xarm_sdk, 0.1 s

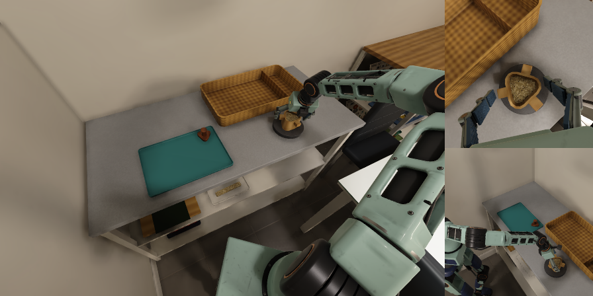R 698 6 75, 41 8 -91, 17 -99 -1, 118. Camera -7 153 695, 58 15 -80, 24 -97 0
arm.set_servo_cartesian([698.3, 5.6, 75.2, -179.5, -24.6, 9.3])
arm.set_gripper_position(729)

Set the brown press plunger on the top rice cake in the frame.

arm.set_servo_cartesian([696.6, 8.3, 106.2, -179.5, -24.7, 9.3])
arm.set_gripper_position(711)
